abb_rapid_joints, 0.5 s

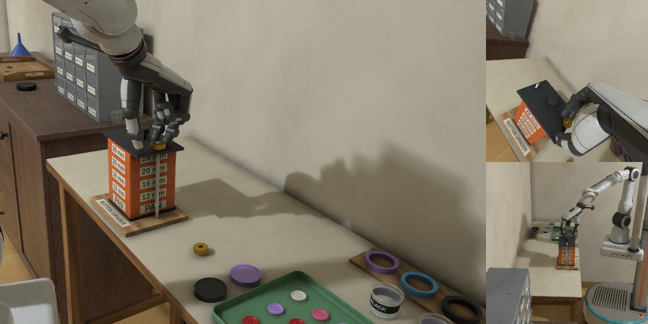R joints -50 -13 125 -26 38 16, 387 368 999, 1 1 -100, 82 58 1, 40, tips 23 39 177, 33 95 178, 9 104 180, -14 57 93, -30 55 85. Torso joints 432. Base. Camera 179 -521 1331, 40 84 -38, 91 -39 9
MoveAbsJ [-49.8,-13.0,124.9,-26.2,37.6,16.2], vmax, fine, tool0;
g_MoveTo 39.5;
Set_thumb [22.8,39.1,176.6];
Set_index [33.2,95.4,178.4];
Set_middle [9.5,104.4,179.8];
Set_ring [-13.8,57.3,93.5];
Set_little [-30.0,55.5,85.0];
Set_torso [432.4];
Set_base [0.0,0.0,0.0];

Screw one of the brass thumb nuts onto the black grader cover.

MoveAbsJ [-48.1,-10.2,122.4,-24.4,37.6,13.7], vmax, fine, tool0;
g_MoveTo 34.2;
Set_thumb [21.2,37.7,176.7];
Set_index [32.8,91.1,176.9];
Set_middle [8.5,95.1,177.8];
Set_ring [-13.9,57.5,93.5];
Set_little [-29.6,55.5,85.0];
Set_base [0.1,-0.3,0.0];
